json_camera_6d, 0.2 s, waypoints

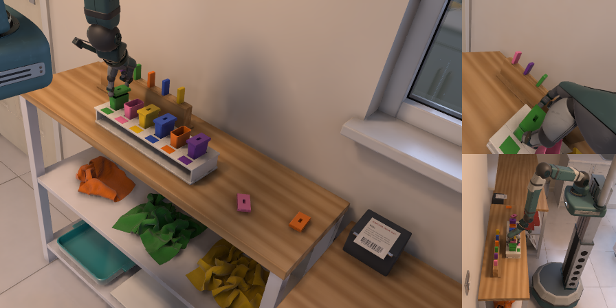R -323 -191 1260, -28 74 62, 46 -46 76, 36, tips 15 11 124, 15 81 126, 7 45 63. Camera 737, 15 -80 -58
{"arm": {"position": [-0.323, -0.191, 1.260], "rotation": [-0.845, -0.494, 0.207, 0.456, -0.462, 0.760], "gripper": 0.036, "thumb": [0.015, 0.011, 0.124], "index": [0.015, 0.081, 0.126], "middle": [0.007, 0.045, 0.063]}}

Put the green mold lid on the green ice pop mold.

{"arm": {"position": [-0.324, -0.188, 1.263], "rotation": [-0.845, -0.494, 0.206, 0.456, -0.462, 0.761], "gripper": 0.021, "thumb": [0.015, 0.022, 0.124], "index": [0.015, 0.070, 0.125], "middle": [0.007, 0.044, 0.063]}}
